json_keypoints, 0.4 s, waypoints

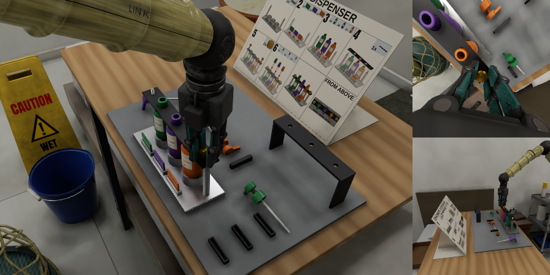R 740 -218 156, 0 0 -100, 72 -69 0, 23. Camera 592 -684 653, 22 69 -69, 95 -30 0
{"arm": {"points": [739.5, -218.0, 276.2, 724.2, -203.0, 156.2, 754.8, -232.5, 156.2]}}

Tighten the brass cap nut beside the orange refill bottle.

{"arm": {"points": [739.5, -216.9, 276.9, 720.4, -198.4, 156.9, 758.7, -234.7, 156.8]}}
